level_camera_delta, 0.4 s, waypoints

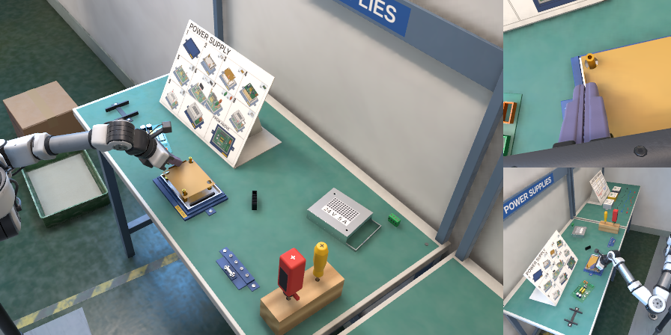R -214 1042 1094, 53 76 37, 58 -1 -81, 0. Base. Camera 1094, 0 70 72, 100 0 0

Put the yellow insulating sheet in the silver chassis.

R500508500501500501501 B500500500
